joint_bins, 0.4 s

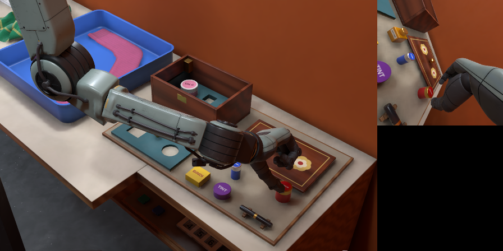R joints 54 3 81 52 -63 -114, 493 -310 86, 40 -33 -85, 80 58 16, 28, tips 19 23 149, 20 89 150, 8 52 90, -13 49 80. Torso joints 834. Camera -92 -892 891, 39 67 -64, 86 -51 0

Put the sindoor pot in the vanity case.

128 133 117 131 131 123 63 128 128 128 128 128 128 128 128 128 128 128 128 128
